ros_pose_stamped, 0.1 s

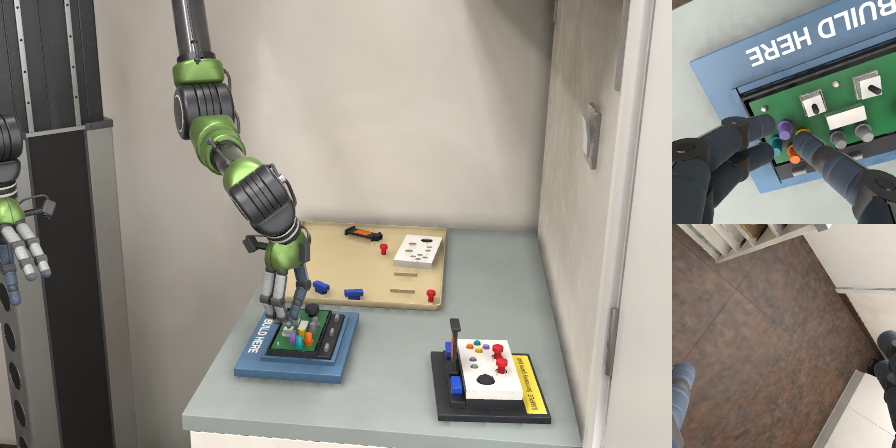R 310 -222 1003, 58 0 -82, 82 0 58, 126, tips 0 -75 146, 12 74 147, -12 74 147. L 518 142 918, 3 -3 -100, -28 96 -3, 12, tips 0 15 146, 12 -15 147, -12 -14 147. Base. Camera 1600 -653 1534, -73 61 -32, 64 77 0
right_pose: {position: {x: 0.3101, y: -0.2216, z: 1.0030}, orientation: {x: 0.675, y: 0.673, z: 0.213, w: 0.215}}
right_gripper: {position: 0.1261}
right_thumb: {thumb_x: 0.0000, thumb_y: -0.0749, thumb_z: 0.1456}
right_index: {index_x: 0.0115, index_y: 0.0737, index_z: 0.1467}
right_middle: {middle_x: -0.0115, middle_y: 0.0737, middle_z: 0.1467}
left_pose: {position: {x: 0.5177, y: 0.1421, z: 0.9183}, orientation: {x: -0.143, y: 0.990, z: -0.014, w: 0.011}}
left_gripper: {position: 0.0124}
left_thumb: {thumb_x: 0.0000, thumb_y: 0.0152, thumb_z: 0.1459}
left_index: {index_x: 0.0115, index_y: -0.0146, index_z: 0.1470}
left_middle: {middle_x: -0.0115, middle_y: -0.0139, middle_z: 0.1470}
base: {forward: 0.0000, left: 0.0000, turn_left: 0.000}

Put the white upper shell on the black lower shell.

right_pose: {position: {x: 0.3103, y: -0.2215, z: 1.0029}, orientation: {x: 0.675, y: 0.673, z: 0.213, w: 0.216}}
right_index: {index_x: 0.0115, index_y: 0.0736, index_z: 0.1468}
right_middle: {middle_x: -0.0115, middle_y: 0.0736, middle_z: 0.1468}
left_pose: {position: {x: 0.5138, y: 0.1512, z: 0.9227}, orientation: {x: -0.178, y: 0.984, z: -0.017, w: 0.020}}
left_gripper: {position: 0.0200}
left_thumb: {thumb_x: 0.0000, thumb_y: 0.0222, thumb_z: 0.1459}
left_index: {index_x: 0.0115, index_y: -0.0206, index_z: 0.1470}
left_middle: {middle_x: -0.0115, middle_y: -0.0210, middle_z: 0.1470}
